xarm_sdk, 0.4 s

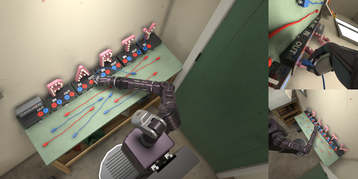R 591 -100 929, 95 4 -32, -1 100 10, 7, tips 12 26 104, 21 47 105, 5 45 105, -9 36 47, -18 35 42. Base. Camera -16 257 2285, 26 -34 -90, -62 -78 11
arm.set_servo_cartesian([591.0, -100.5, 928.6, 163.5, 70.3, 164.9])
arm.set_gripper_position(79)
arm.move_thumb(12.2, 26.0, 104.3)
arm.move_index(20.8, 47.2, 105.2)
arm.move_middle(5.2, 44.9, 105.1)
arm.move_ring(-8.7, 36.0, 47.0)
arm.move_little(-18.3, 35.0, 42.4)
base.move(0.0, 0.0, 0.0)

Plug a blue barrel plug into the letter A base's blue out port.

arm.set_servo_cartesian([590.9, -100.5, 916.3, 163.3, 70.3, 163.2])
arm.set_gripper_position(0)
arm.move_thumb(13.8, 39.7, 100.1)
arm.move_index(19.0, 39.8, 102.4)
arm.move_middle(5.0, 39.1, 102.3)
arm.move_ring(-9.1, 35.4, 46.8)
arm.move_little(-17.9, 35.0, 42.3)
base.move(0.0, -0.1, 0.0)
